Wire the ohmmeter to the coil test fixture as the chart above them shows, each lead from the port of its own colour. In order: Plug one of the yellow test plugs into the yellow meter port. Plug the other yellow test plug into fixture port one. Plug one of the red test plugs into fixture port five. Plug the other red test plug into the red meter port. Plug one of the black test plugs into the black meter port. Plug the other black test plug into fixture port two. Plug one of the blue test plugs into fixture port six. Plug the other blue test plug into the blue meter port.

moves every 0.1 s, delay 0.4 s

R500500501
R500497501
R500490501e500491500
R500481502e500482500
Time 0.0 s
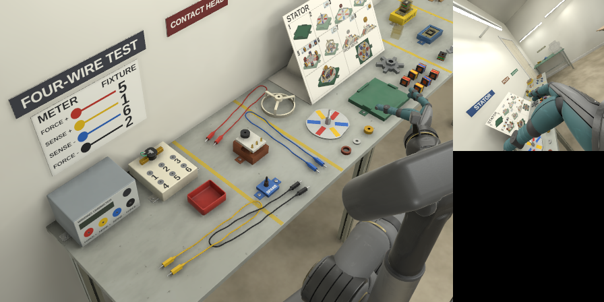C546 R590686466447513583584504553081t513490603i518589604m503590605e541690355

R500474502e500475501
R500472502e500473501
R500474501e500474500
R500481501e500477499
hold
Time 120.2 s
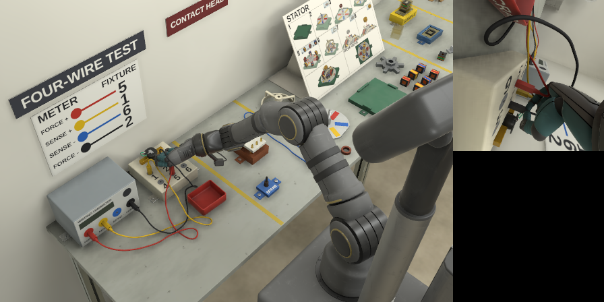C546 R450763497424543549441484421000t513532590i516545591m505537553e538690454

hold
hold
R500500500
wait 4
Rt503510494i502490494m500500501
Rt502502498i500500498m500499504
Rt502495500i499508500m500500507
Rt502494500i499510500m500500508
R500500501t501494501i499509501
Rt501495501i499507501
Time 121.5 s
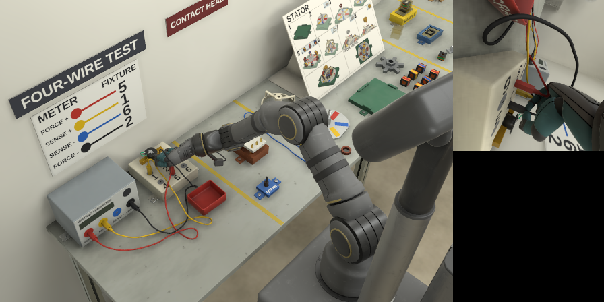C546 R450763497424543549441484421000t513531590i516544591m505537554e538690454

hold
Rt500499500
Rt500501500
Ri500499500
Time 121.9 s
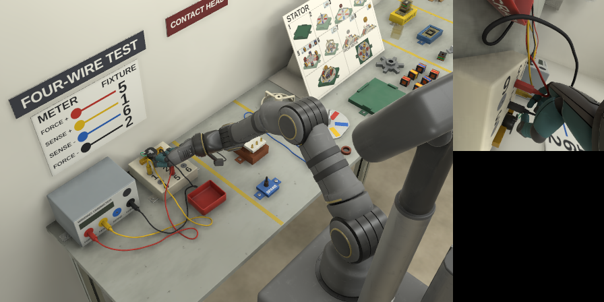C546 R450763497424543549441484421008t515525590i515554591m505537562e538690454

R503498500
R506496499i500498500
R514489496
R522482494
R534473493503497498500i500499500
R544466494506493495500
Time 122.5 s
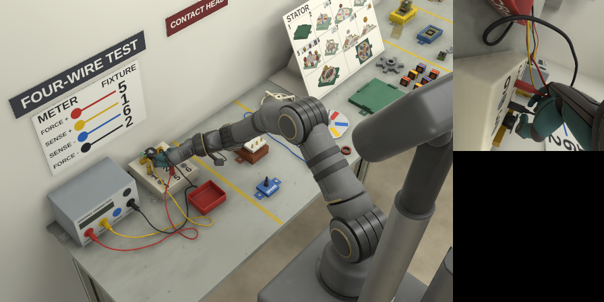C546 R451763497424543549441484421009t515525591i514556592m505537562e538690454

R552462499511486489500
R557461504516479483500
R558465511519476480500
R555471517518477480500
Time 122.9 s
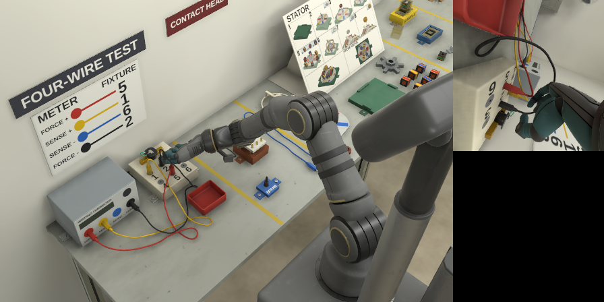C546 R461755495423543548443488419008t515525591i514555592m505537562e544681449

R543480518513483485500
R528488515508490491500
R515494510504495496500
hold
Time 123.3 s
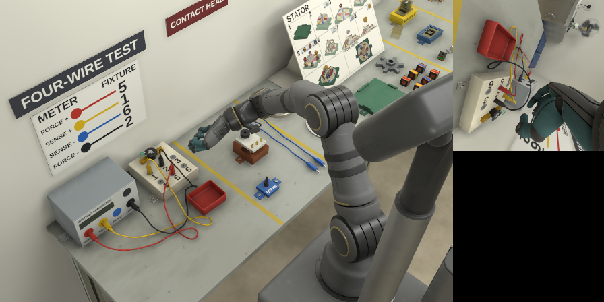C546 R477744496422548539461511409008t515525591i515554592m505537562e550673443

hold
hold
hold
R505498501501499500500
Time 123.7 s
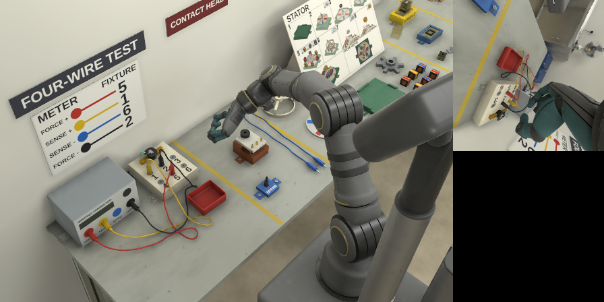C546 R486740500422553535474523406008t515525591i515554592m505537562e552672443

R512496501504497501500
R520493502512490503500
R524490503520483505500
R527488504528476507500
R527486504531472508500
R527485504533470509500
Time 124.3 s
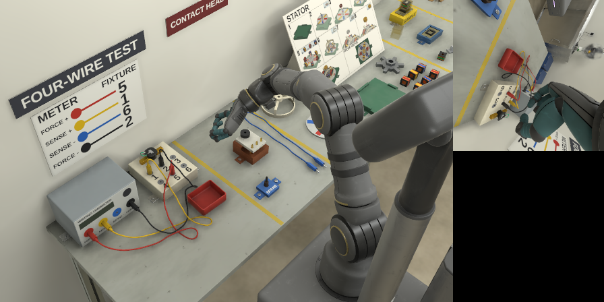C546 R488739501422552534475525406008t515525591i515554592m505537562e552672443

R526485505533469510500
R525486505533469510500
R524486506532468510500
R524488506531468511500
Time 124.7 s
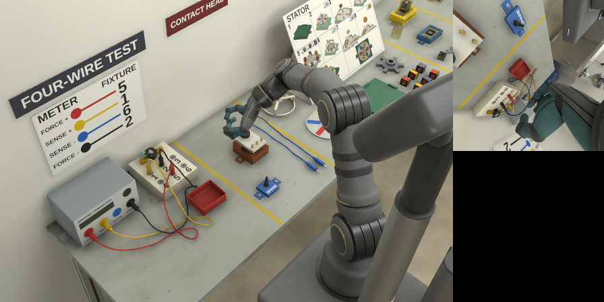C546 R496735501411537527494549413008t515525591i515554592m505537562e556670441

R523489506531467511500
R522491506530466511500
R521492506530466511500
R520494506529465512500
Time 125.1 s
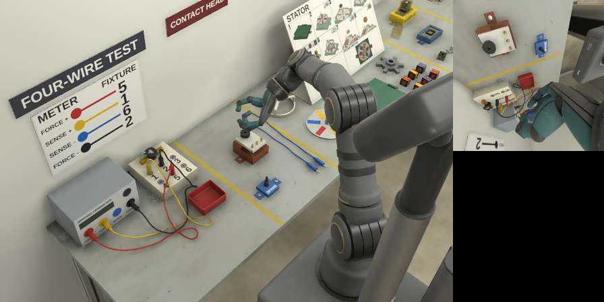C546 R505729502402519500516581444008t515525591i515554592m505537562e559671443

R520495506528465512500
R519498506527464513500
R518500505526464513500
R518502505526463513500
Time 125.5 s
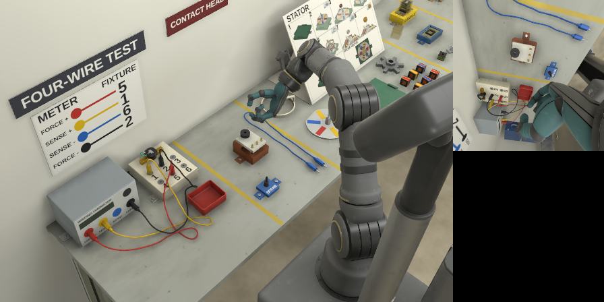C546 R512726503405512471519596478008t515525591i515554592m505537562e561672445

R518503505525463513500
R517505504524462514500
R517508504523462514500
R516510503522462515500
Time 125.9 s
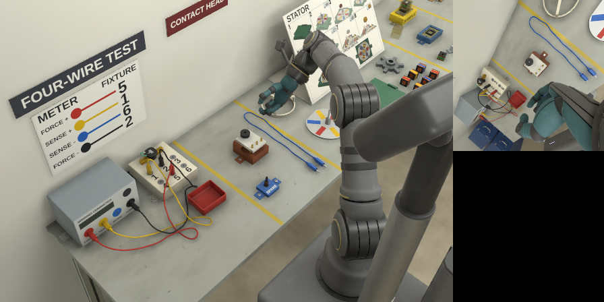C546 R519725504422514439506599515008t515525591i515554592m505537562e563676450

R516512503521462515500
R515514502520461515500
R516517502519460515500
R516519501518460516500
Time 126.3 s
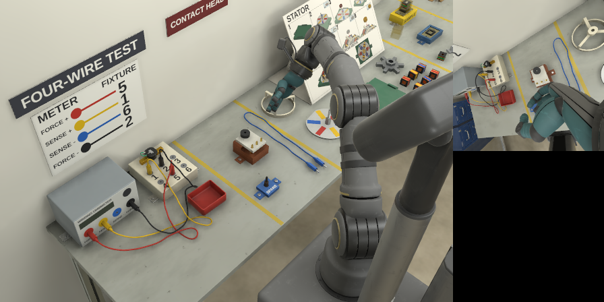C546 R526727505452525416479589539008t515525591i515554592m505537562e564681456

R516522501517460516500
R516524500515459517500
R516526499514459517500
R516528499513459518500
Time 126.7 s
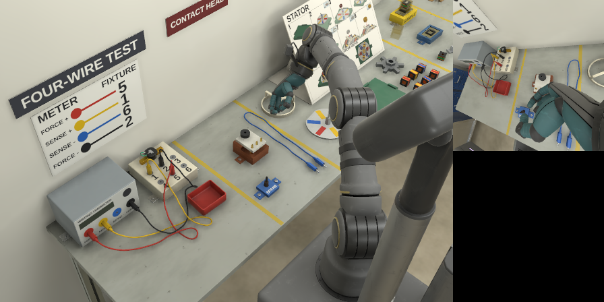C546 R534733505490543410441570540008t515525591i515554592m505537562e565688461

R516530499513459518500
R516533499512459519500
R516535498510459519500
R517537498509459520500
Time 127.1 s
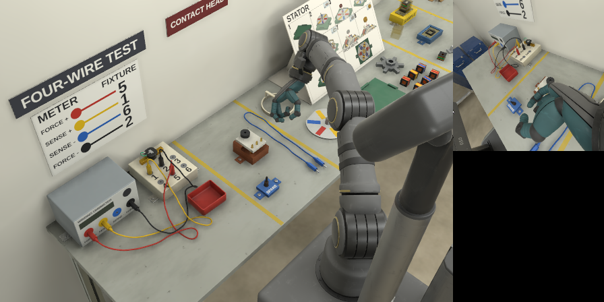C546 R539741506517557420418553520008t515525591i515554592m505537562e565692463

R516539498508459520500
R515539498506461519500
R513538498505465517500
R510533498503472514500
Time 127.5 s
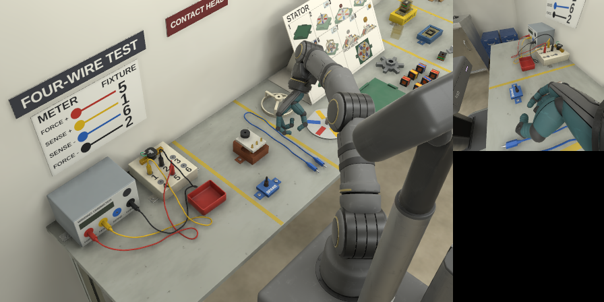C546 R545752506536573442407533484008t515525591i515554592m505537562e566695465

R507526498502479511500
R504517499502486508500
R502510499501492504500
hold
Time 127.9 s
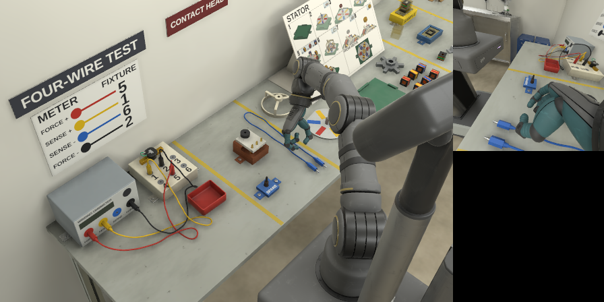C546 R551767506539586468420515442008t515525591i515554592m505537562e568699467

hold
hold
hold
hold
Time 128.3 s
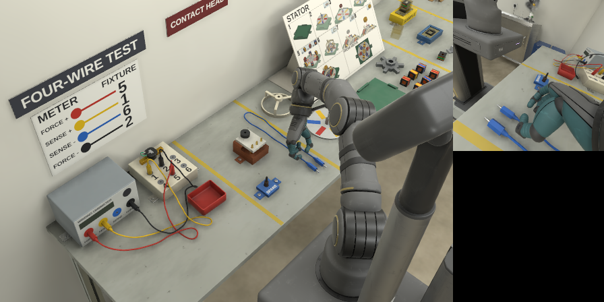C546 R553773506536590475429509430008t515525591i515554592m505537562e569701468

R502505499
R504511498500500501500
R507517496
R508520495
R507517495501500500500
R505512497
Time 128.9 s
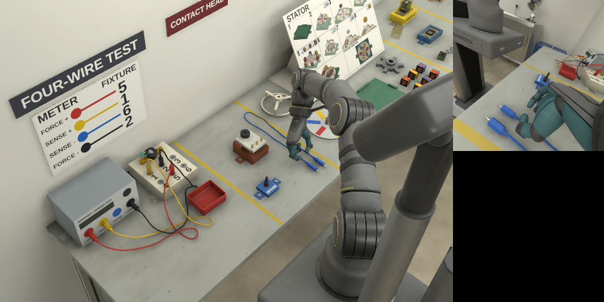C546 R553774506536590476430509430008t515525591i515554592m505537562e569701468

hold
R501502499
hold
Rt500504500i501495500
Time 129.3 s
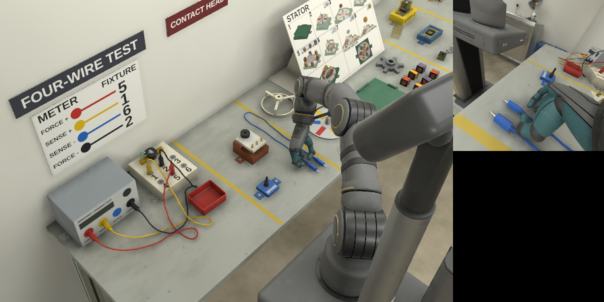C546 R555781504536590476430509430008t515525591i515554592m505537562e570702468

hold
hold
Ri500496500
Rt500502500i500496501
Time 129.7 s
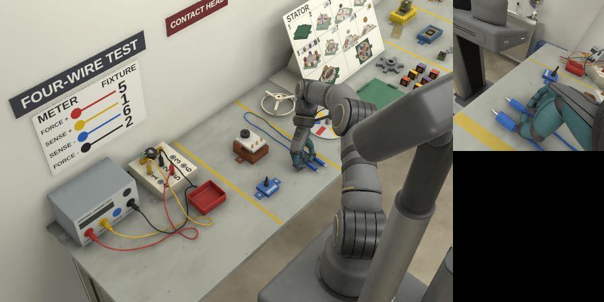C546 R556781504535590476430509429008t515525591i515554591m505537562e571702468

Rt499503500i500496501
Rt500504499i501495500
Rt500501499i500499499
Rt501503497i501497497m500500498
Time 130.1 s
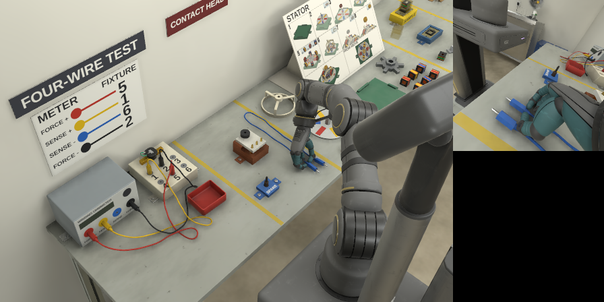C546 R556781504536590476430509430002t515528591i516549591m505537562e571702468

Rt501503497m500500497
Rt500503498i500497499
Rt500502500i500498500m500500497
R500498500t500502500
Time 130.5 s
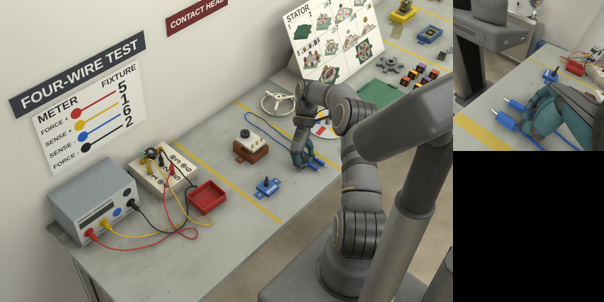C546 R556781504536590476430509430000t515530591i516546592m506537562e571702468

R500496500m500500498
R500491500
R500484500
R499476500
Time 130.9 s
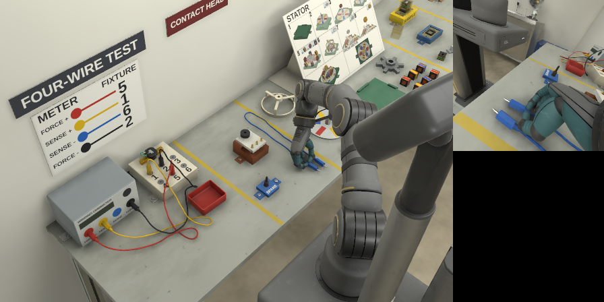C546 R556781504536590476430509430000t515530590i516545591m506537559e571702468

R500469500
R500468500
R500472500
R500481500
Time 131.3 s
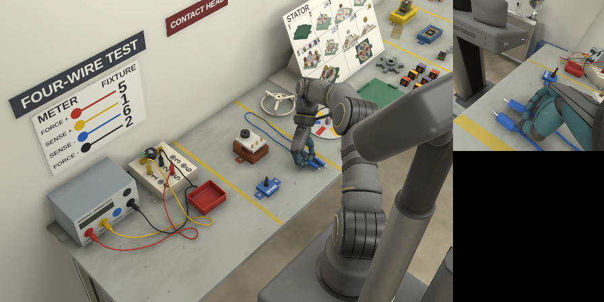C546 R556779504536590476430509430000t515530590i516546592m506537557e571701467

R499489500
hold
hold
R500500500
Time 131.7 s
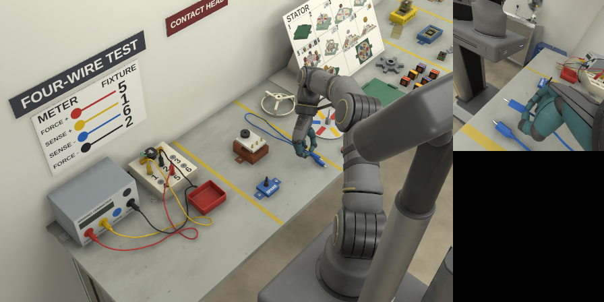C546 R556768504536590477430509430000t515530590i516546592m506537557e571695465

hold
hold
hold
R497491500
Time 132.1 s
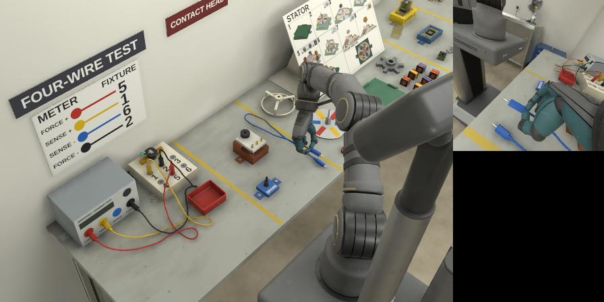C546 R556766504536590476430509430000t515530590i516546592m506537557e571695465

R493481499500501500500
R482464497499507498500
R471452494497515495500
R458446492494524492500
R448448490491532489500
R443455488488537488500
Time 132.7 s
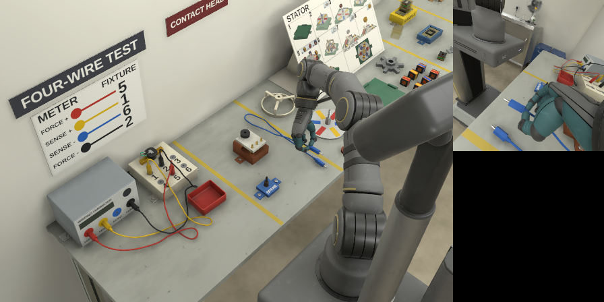C546 R554761504535590475428509431000t515530590i516546592m506537557e570692463

R442463488486540487500t500503499i500497499
R442469488483541486500t500504498i500496498m500500499
R444474489481541486500i501496498m500500498
R446479489479540485500t501505498i501496498
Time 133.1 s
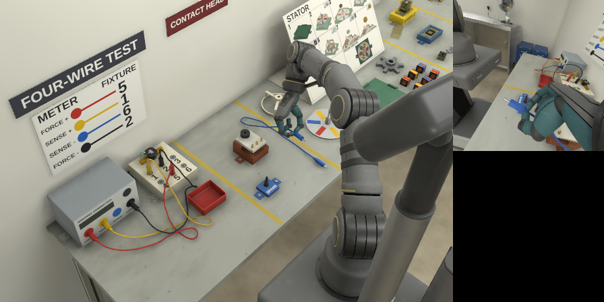C546 R538744500534583457411514457000t515530590i516546592m506537557e565688461

R449482490477540485500m500500498
R452486491475539485500
R455488492473538486500
R458490492472537486500
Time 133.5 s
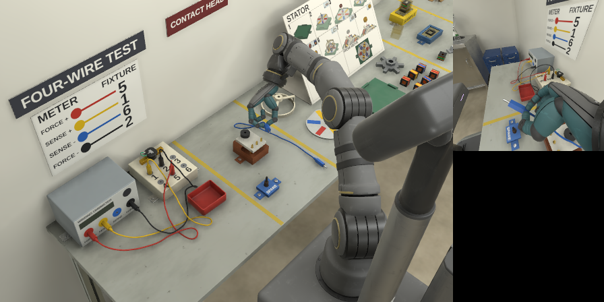C546 R521735496522570432403523492000t514530590i516545592m506537556e562686459

R461492493471536486500
R464494493469535486500
R466496494468534486500
R469498495467532486500
